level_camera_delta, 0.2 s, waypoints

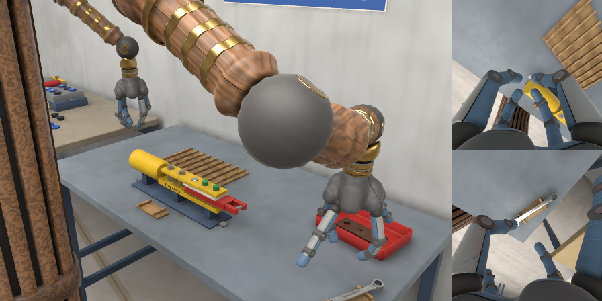R 271 562 801, -1 100 -2, 58 -1 -82, 60, tips 0 -40 178, 145 0 158, 0 39 178, -144 0 160. L -353 528 1556, 0 100 0, 69 0 72, 34, tips 0 27 179, 27 0 179, 0 -27 179, -26 0 179. Base. Camera 735, 0 38 92, 100 0 0

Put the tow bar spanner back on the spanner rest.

R500479500500500501501t500500500i500500500m500500500r497500498 L500500500t500501500i500500500m500500500r500500500 B500500500
